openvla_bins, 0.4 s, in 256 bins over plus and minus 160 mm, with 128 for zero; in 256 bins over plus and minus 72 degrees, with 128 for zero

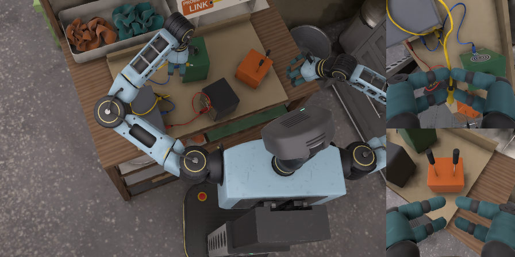R 349 -215 1419, -58 -10 81, 56 -77 30, 12, tips 19 -14 109, 19 14 109, -19 14 109, -19 -14 109. L -53 -212 1314, -7 33 94, 6 -94 33, 0, tips 19 7 109, 19 -8 110, -19 -11 109, -19 11 109. Base. Camera 2285, 7 -33 -94

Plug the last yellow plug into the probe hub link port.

128 128 128 128 128 128 27 128 128 128 128 128 128 128 128 128 128 128 128 130 128 129 128 128 128 0 128 128 128 128 128 128 128 128 128 128 128 128 128 128 128
